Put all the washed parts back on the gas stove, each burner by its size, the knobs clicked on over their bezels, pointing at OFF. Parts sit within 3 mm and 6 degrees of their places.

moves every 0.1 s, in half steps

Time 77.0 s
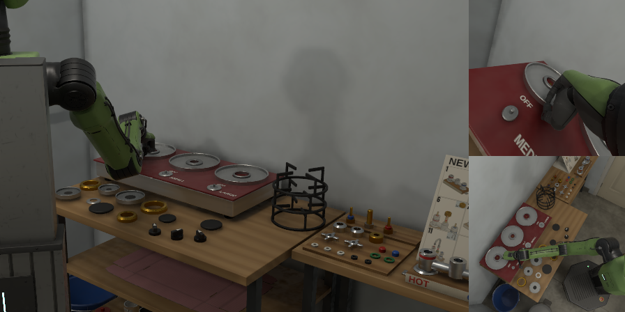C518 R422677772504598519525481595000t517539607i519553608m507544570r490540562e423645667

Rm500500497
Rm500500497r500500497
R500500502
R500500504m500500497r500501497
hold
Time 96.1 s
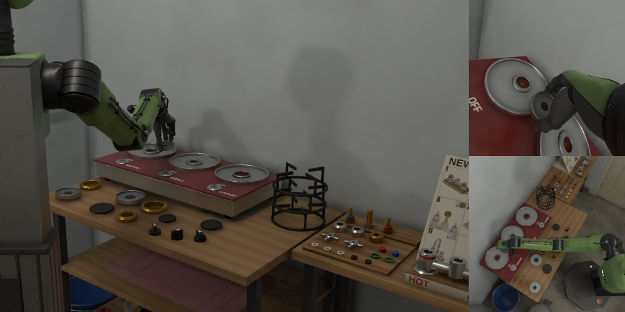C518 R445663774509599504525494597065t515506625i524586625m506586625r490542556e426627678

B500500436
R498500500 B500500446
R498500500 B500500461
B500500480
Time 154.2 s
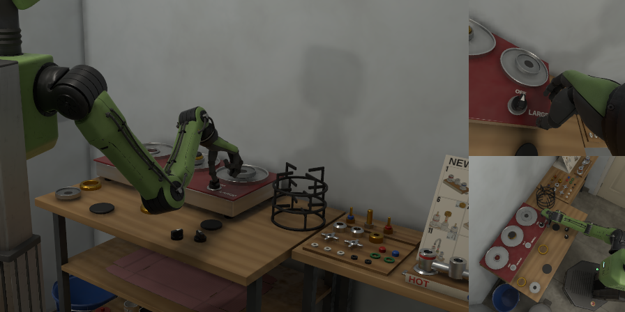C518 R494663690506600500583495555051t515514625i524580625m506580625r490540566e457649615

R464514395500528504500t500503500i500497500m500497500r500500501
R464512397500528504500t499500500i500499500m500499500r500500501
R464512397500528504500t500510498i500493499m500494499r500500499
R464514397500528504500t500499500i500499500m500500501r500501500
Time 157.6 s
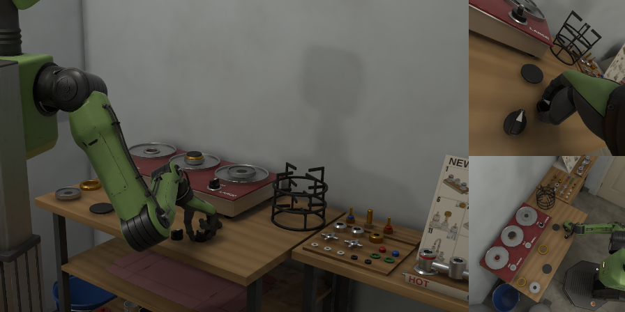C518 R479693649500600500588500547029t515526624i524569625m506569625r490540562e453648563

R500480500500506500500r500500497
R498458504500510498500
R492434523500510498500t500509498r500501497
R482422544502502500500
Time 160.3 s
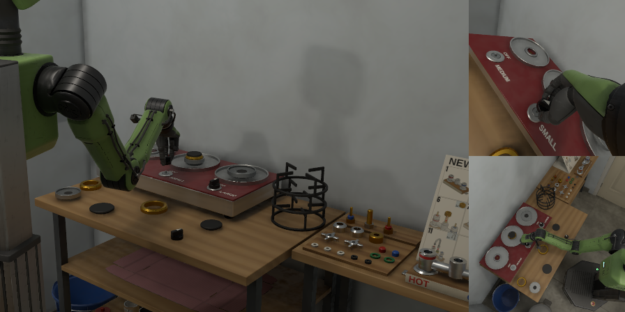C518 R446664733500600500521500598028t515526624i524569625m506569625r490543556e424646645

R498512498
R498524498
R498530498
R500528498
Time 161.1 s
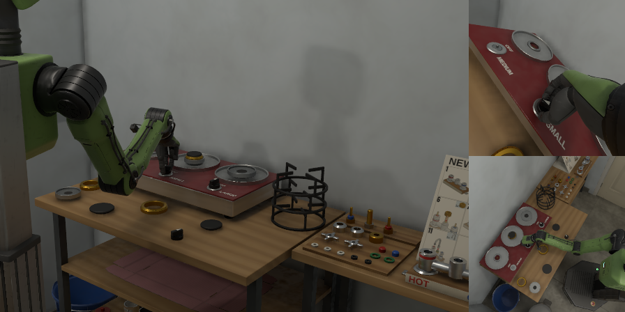C518 R446672732500600500522500598030t515525625i524569625m506569626r490543556e424648643

Rt500498500i500502500m500502500
Rt500497500i500504500m500504500
Rt500497500i500505500m500505500
Rt500495500m500504500r500498504
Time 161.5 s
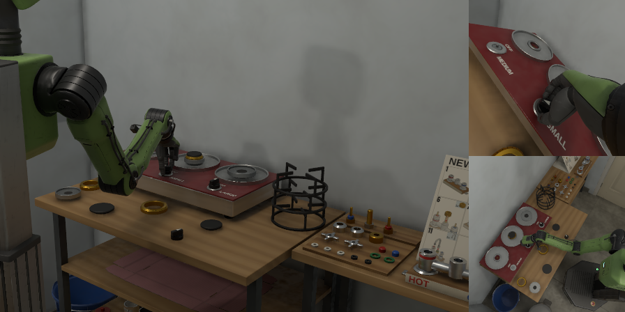C518 R446672733500600500522500598038t515521625i524574625m506574625r490543556e424648642

Ri500502500m500503500r500499505
Rr500499505
R500496500t500498500i500502500m500502500r500499505
R500480500t500498500r500499505
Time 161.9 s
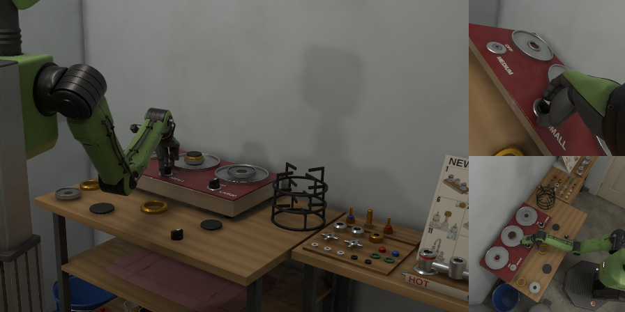C518 R446671733500600500522500598044t515517625i524576625m506577626r490541563e424648643

R500464504r500499504
R504462518
R507470535498500500500
R511484549
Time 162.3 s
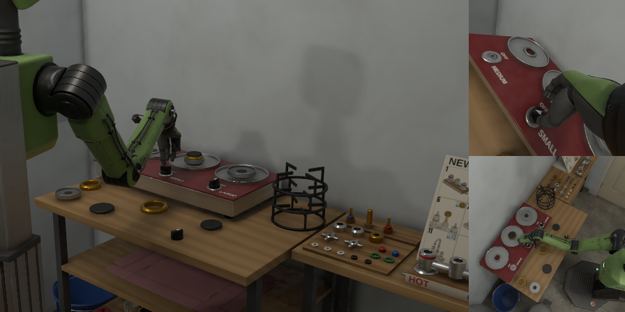C518 R447664737500600500522500598046t515516625i524577625m506577626r490540566e425644647

R513496555
R512510545
R509518529
R507522509
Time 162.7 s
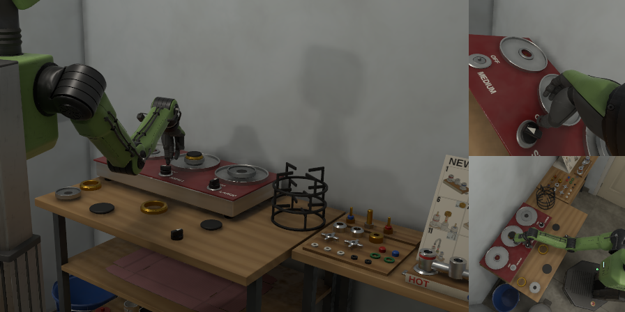C518 R449666745500600499522501598046t515516625i524577625m506577626r490540566e428637654

R508518495502502500500
R509512489502504500500
R513504487500506500500
R513500485
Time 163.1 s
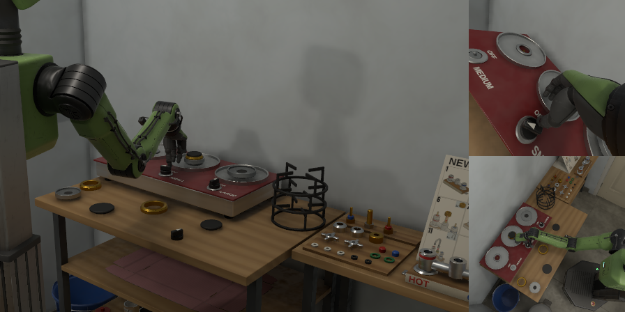C518 R452669743500600500525500597046t515516625i524577625m506577626r490540566e428639652

R510500483500504500500
R506502481500504500500
R504500482
R500498482
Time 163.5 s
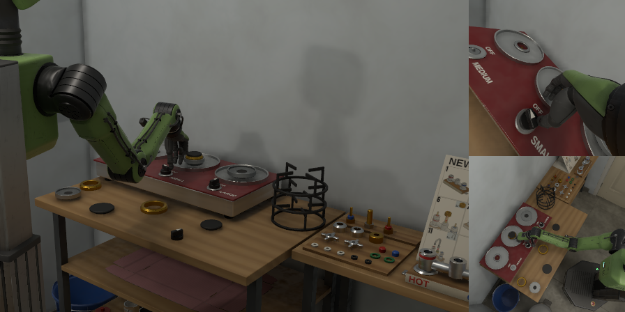C518 R453669740500600500527500596046t515516625i524577625m506577626r490540566e429641649

R496500482
R490502485
R489500487500498500500
R487498489
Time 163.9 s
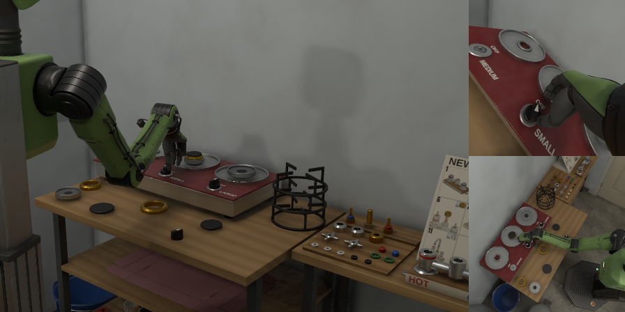C518 R451669736500600500526500597046t515516625i524577625m506577626r490540566e428644647

R489500491500498500500
R489500495500496500500
R492500497
hold
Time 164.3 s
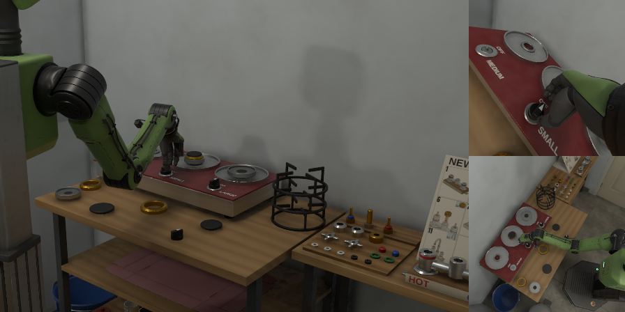C518 R449669735500600500524500597046t515516625i524577625m506577626r490540566e426645646

R498500498
hold
hold
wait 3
R498500500
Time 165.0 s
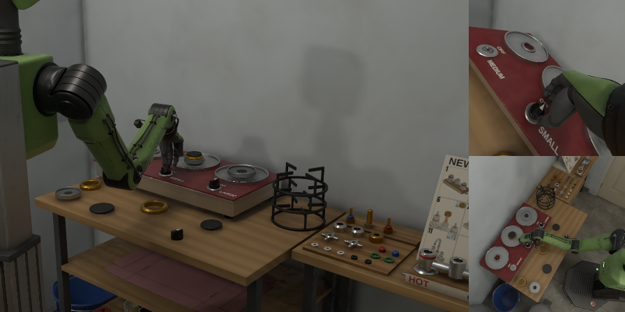C518 R449669735500600500524500597046t515516625i524577625m506577626r490540566e426645646

R496500500500498500500
hold
hold
hold
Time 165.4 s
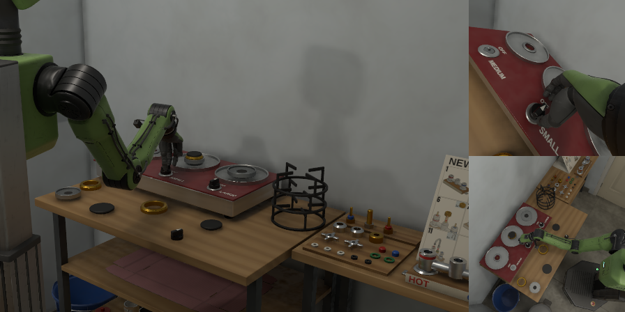C518 R448669735500600500523500597046t515516625i524577625m506577626r490540566e426645646

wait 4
R506494499500502500500
R508488497t500505500i500496500m500495500
R504480496t500513500i500488500m500488500
R493476495500498500500t500513500i500488500m500488500
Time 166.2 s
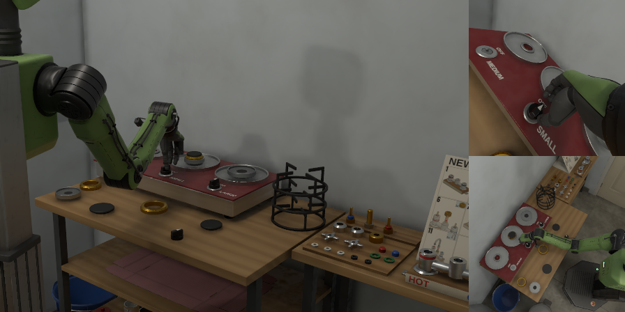C518 R449667735500600500524500597035t515522625i524572625m506572626r490540566e426645646

R485482491500496500500t500512500i500488500m500487500
R479494488500494500500t500503499i500498500m500498499
R485500489t501507498i499496499m500496498r500500498
Rt500500499i500499500m500499500r499500500
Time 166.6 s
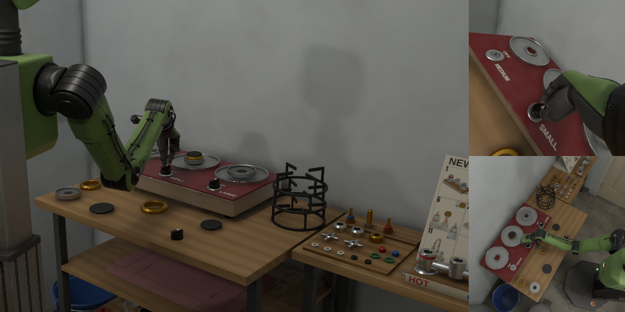C518 R446665733500600500521500598015t515533624i523563625m506562625r490540566e425646645

Rt500504500i500497500m500496500r500500499
Rt500506499i500496499m500496499r500500498
Rt501509497i499495498m500495498r500500497
R498500500t500498500i500501500m500501500r500500502
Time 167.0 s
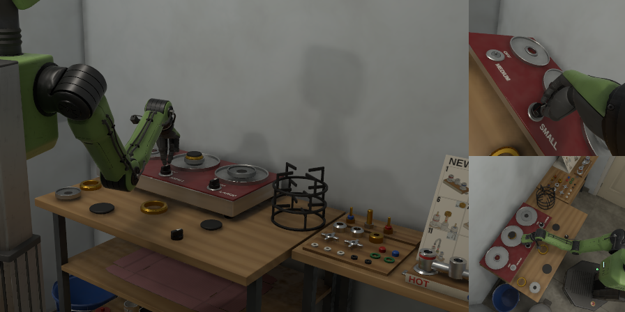C518 R446665733500600500521500598003t516539622i523557624m506557624r490540563e424646645

R498506500t500499501i500500501m500501501r500500502
R500512500t500502500i500498500m500499500r500501499
R500518500t501507498i500496499m500496499r500500497
R500520500t500498501i500501501m500501501r500500501
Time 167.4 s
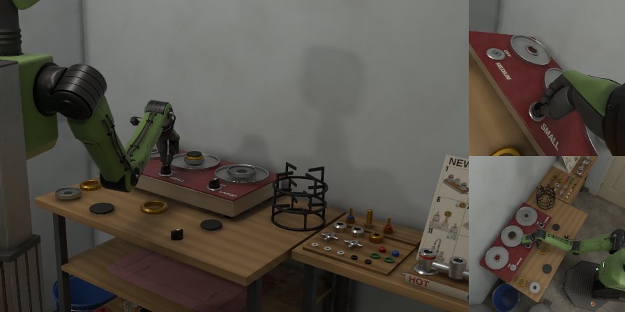C518 R446666733500600500521500598000t516541622i523556624m506556624r490541563e424646645

R500526500t500499500i500501500m500501500r500500502
R500534500t500502500i500498499m500499500r500500498
R500538500t500504500i500496499
R500542500r500500497
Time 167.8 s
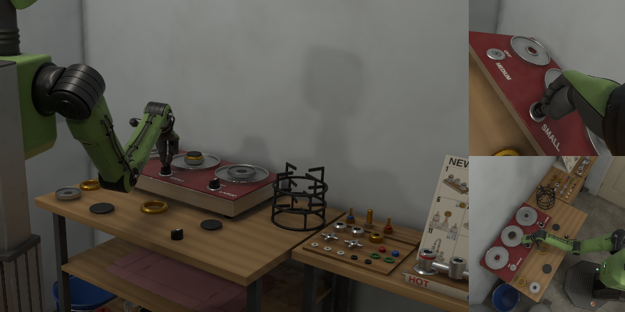C518 R446666733500600502521498598000t516543622i523555624m506555623r490541562e424646644

Rt500503499m500499500r500500497
R502538502t500501500
R502526502t500498501i499500500m500501501r500501497
R504512502t500497501i500501500m500502501
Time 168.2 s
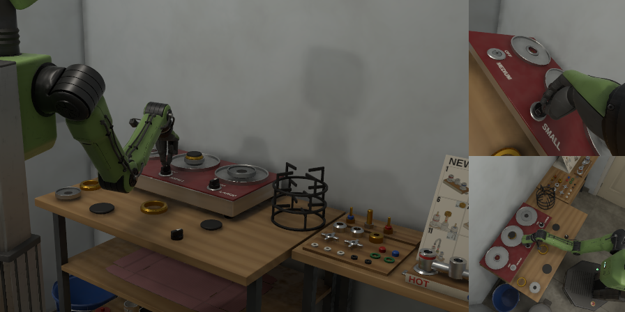C518 R446667733500600501521499598000t516544621i523555624m506554623r490541559e424647644

R504500502t500496502r500501500
R502490500t500495502i501501500m500503501
R502488500t499492502i501505501m501506502r500500503
R500488500t499485502i500513501m501512502r500499505
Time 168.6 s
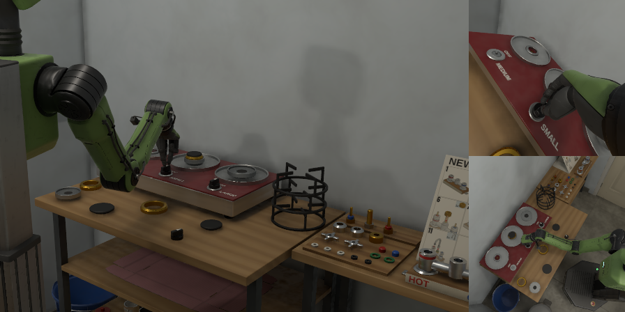C518 R446665733500600500521500598004t515539623i524557625m506558624r490542559e424646645

Rt500482501i500516501m500516501r500499506
Rt500486500i500512500r500499505
Rt500492500
hold
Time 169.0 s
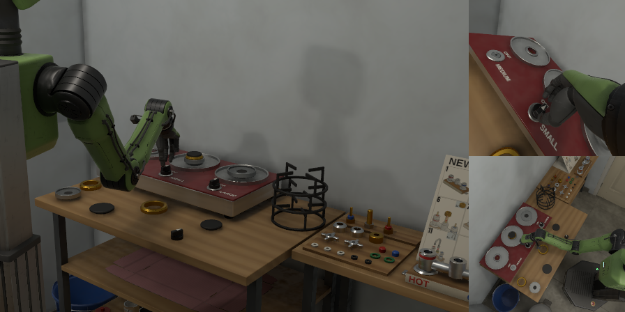C518 R446665733500600500521500598037t515521624i524573625m506573625r490540566e424646645

Ri500501500
R500504500
R500516500
R500530498
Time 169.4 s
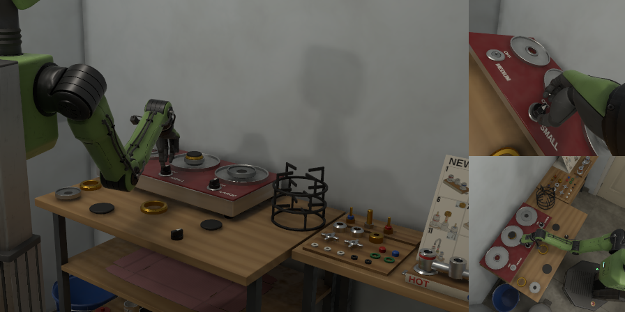C518 R446666733500600500521500598039t515519624i524574625m506574625r490540566e424646645

R500534498
R500532500
R500520500
hold
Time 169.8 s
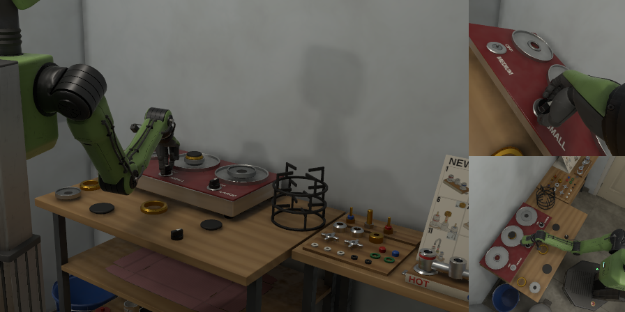C518 R446672733500600500521500598039t515519624i524574625m506574625r490540566e424648643

hold
Rt500505500i500496500m500496500
Rt500506500i500495500m500495500
Rt500505500i500495500m500495500
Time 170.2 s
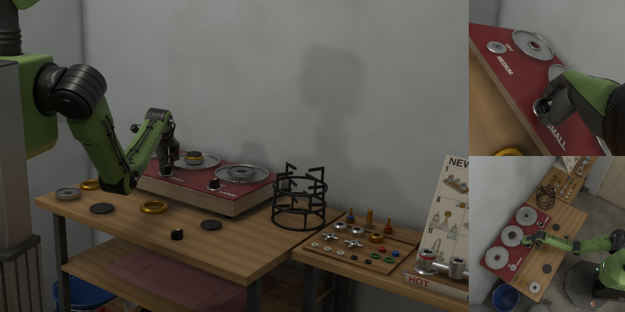C518 R446672733500600500521500598033t515523625i524570625m506571626r490540566e424648643

Rt501500500i500495500m500499500
Rt500503499i499499500m500498499
Rt501506499m500497499r500500498
Ri499499499r500500497
R500498500i500498499r500500497
R500496500r500500497
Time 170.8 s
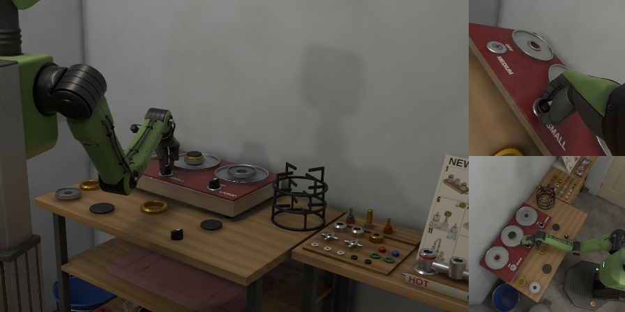C518 R446672733500600500521500598032t515523624i524570625m506570626r490540563e424648643

R500494500t500505499r500501498
R500492500
hold
hold
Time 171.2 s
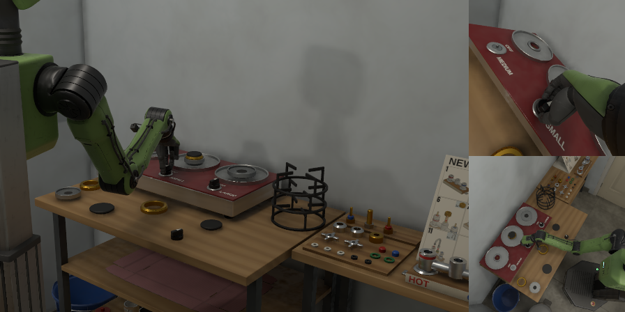C518 R446671733500600500521500598031t514524624i524569625m506570626r490541561e424648643

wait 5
Rt501502500m500498499
Rt501500500i500501500m500500501
Rt500499500i500502500m500502500
R500498500t500497500i500503500m500503500
Rt500496500i500504500m500504499
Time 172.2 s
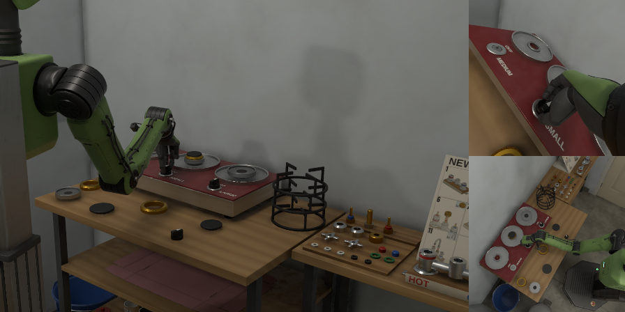C518 R446671733500600500521500598036t514521624i524571625m506573626r490541561e424647643

Rt500496500m500504500
Rt501497500i500503500r500499502
Rt501499500m500501500r500499503
R500490500r500499503
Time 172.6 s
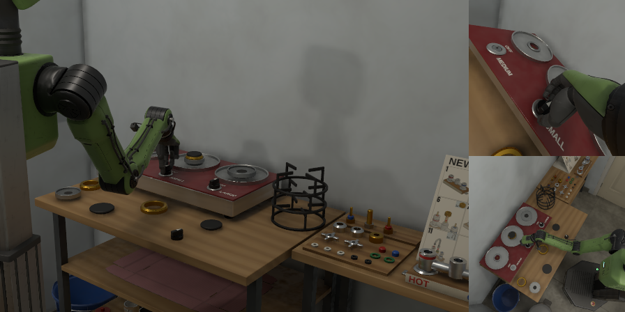C518 R446671733500600500521500598042t514518624i524575625m506576626r490540564e424647643

R500474500r500500502
R500448500r500500502
R500428500
R497416486500498500500t501492500i500509501m500508500
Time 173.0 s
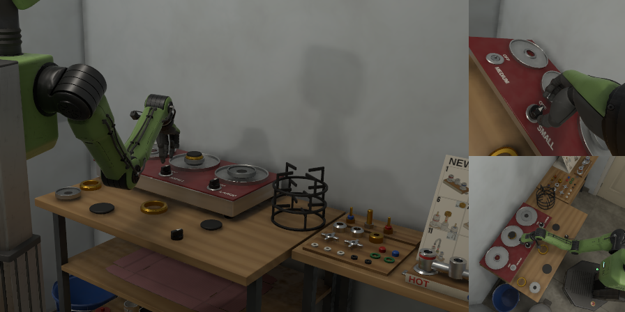C518 R446659733500600500521500598043t514518624i524575625m506576626r490540566e425645646

R490422461500494498500t501483500i500517501m500516500
R484452435499492494500t500477500i500523500m500523500
R480494416499490494500t500479499i500517500m500520500
R479534408497490494500i500510499m500512499
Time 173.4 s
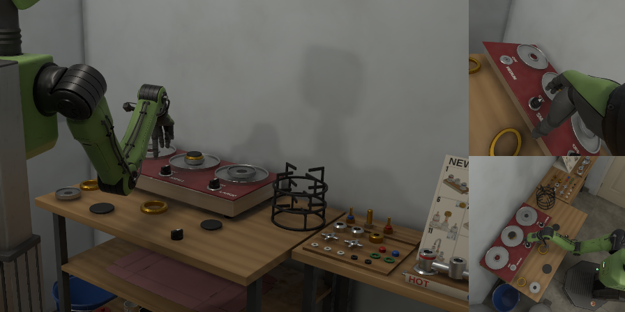C518 R443652719504600501516499599095t515492624i524601626m506602626r490540566e423648643

R479556412497492494500i500505499
R483572425497494494500
R486586443498496496500
R492592463
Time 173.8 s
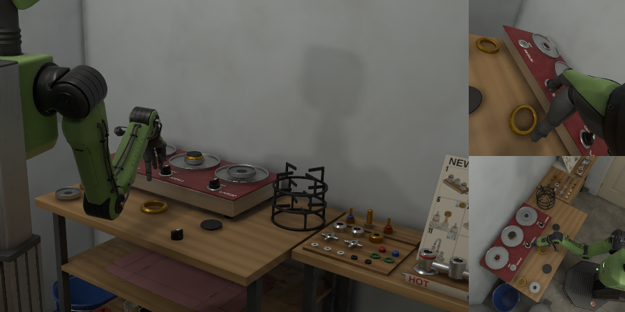C518 R439667704507600499512500599096t515490624i524604625m506604625r490540566e417658625

R496588482
R499572494
R500550498
R500528500500500500500
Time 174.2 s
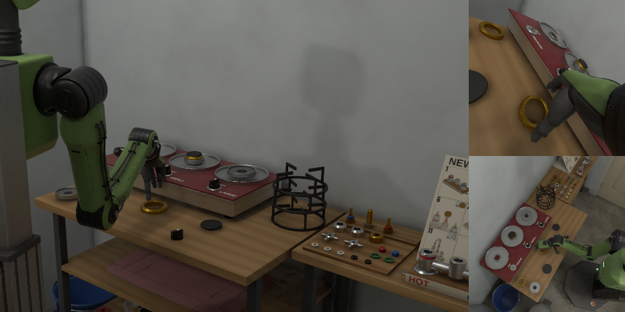C518 R439681703508600499512500599096t515489624i524604625m506604625r490540566e414661616

R500512500
hold
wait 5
R500514500
R500528500
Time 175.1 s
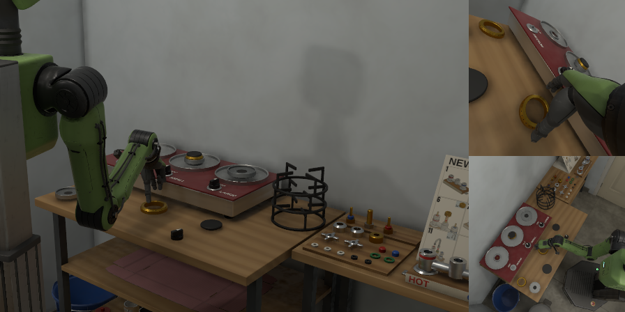C518 R439682703508600499512500599096t515489624i524604625m506604625r490540566e414662615

R500542500500500500500
R500544500
R500538500
R500528500500502500500t500506501i500496501m500495500
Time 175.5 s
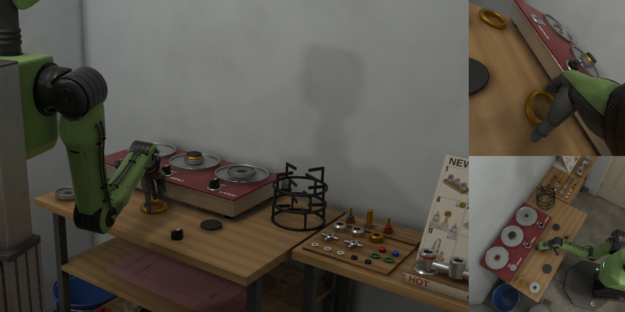C518 R439691703508600499512500599096t515489624i524604625m506604625r490540566e414662613

R500516500t500507501i500495501
R500508498t500506500i500495500m500495500
R500502500t500504500i500496500m500495500
Rt500504500i500496500m500495500
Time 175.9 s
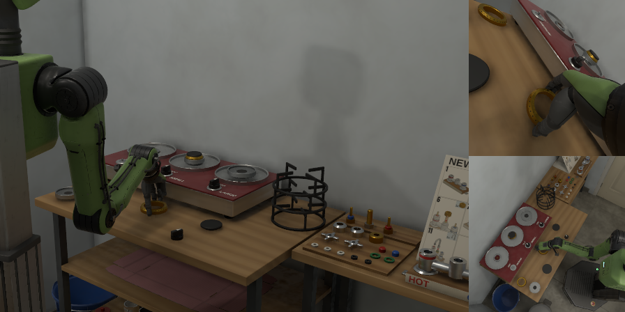C518 R439693703508600499513500599086t515497624i524598625m506598625r490540566e414663612

Rt500505500i500495500m500499500
Rt499500500
Rt500501500i499500500m500499500
Rt500511501i499496501m500494500r500500499
Rt501522501i499491501m500489500r500500497
Rt501527500i499487502m500487500
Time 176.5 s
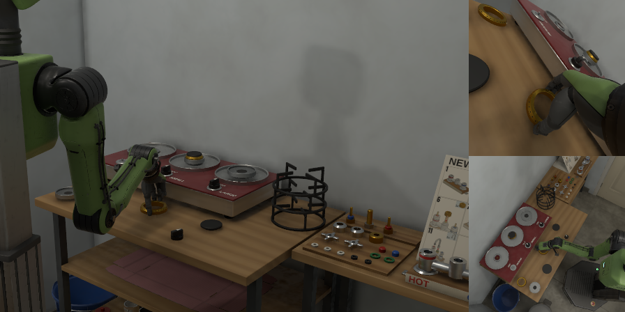C518 R439693703508600499513500599080t515501625i523596625m506596625r490540565e414663612

Ri500487501m500486499r500500497
Ri500486501r500500497
hold
Rt501526499i499487501r500500497
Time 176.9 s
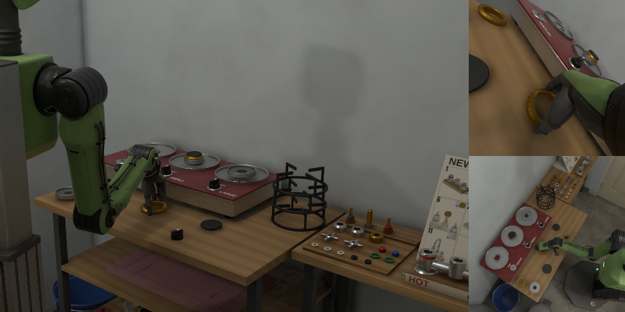C518 R439693703508600499513500599079t515501625i524595626m506595625r490540561e414662612

R500498500
R500482500r500501497
R500460500500498500500
R500434500
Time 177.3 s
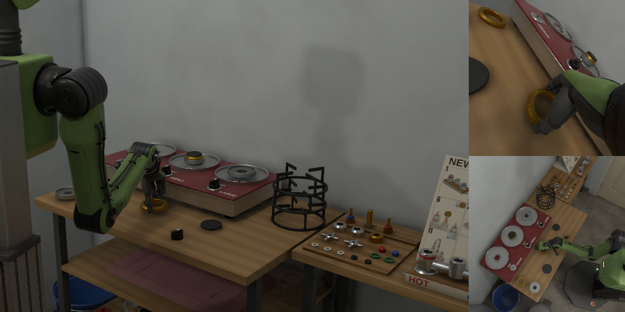C518 R439689703508600499512500599079t515501625i524595626m506595625r490541558e414662613

R500414502r500501499
R507400505
R517398508500504500500
R540412518500512498500r500501499
